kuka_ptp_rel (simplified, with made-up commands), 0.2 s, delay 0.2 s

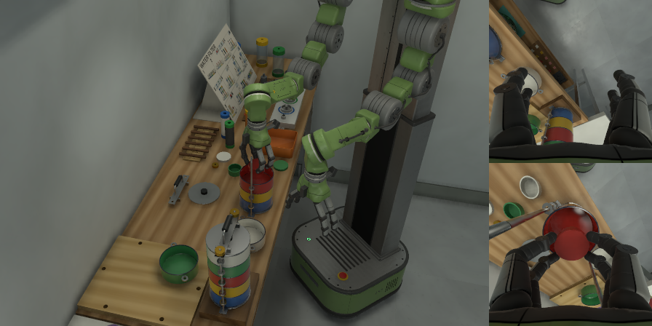R joints -26 17 35 56 128 138 56, 536 24 182, 0 0 -100, -12 99 0, 43, tips 19 -27 146, 18 32 146, -18 31 146, -18 -26 146. L joints 15 -3 70 36 134 129 39, 533 319 191, 0 0 -100, -17 98 0, 126, tips 19 74 146, 18 -74 147, -18 -74 146, -18 74 147. Torso joints 836. Base. Camera 1211 1104 1224, -39 -67 -63, -86 51 -1

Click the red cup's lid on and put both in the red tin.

R: PTP_REL {A1 0.06, A2 0.66, A3 -3.47, A4 0.40, A5 3.03, A6 -4.37, A7 2.96}
R: GRIP(28.2)
R: SET_thumb({thumb_x 0.3, thumb_y -1.2, thumb_z 0.5})
R: SET_index({index_x -0.5, index_y 1.5, index_z 0.5})
R: SET_middle({middle_x -1.0, middle_y 2.5, middle_z 0.0})
R: SET_ring({ring_x -0.5, ring_y -2.6, ring_z 0.1})
